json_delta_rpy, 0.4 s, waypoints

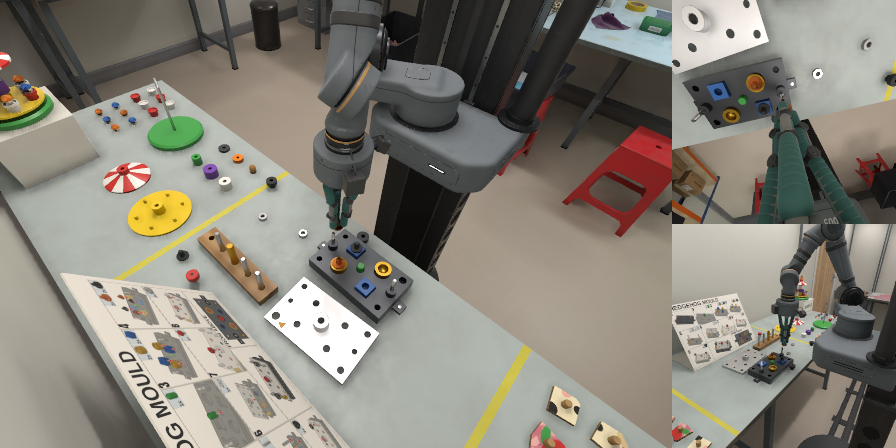R 350 8 121, 1 -2 -100, 49 -87 2, 10. Base. Camera 694 293 657, -48 -41 -78, -67 74 3

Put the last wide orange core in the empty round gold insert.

{"arm": {"position": {"x": -13.8, "y": 97.9, "z": -11.4}, "rotation": {"roll": 0.6, "pitch": 0.4, "yaw": 0.1}, "grip": 0.00}}
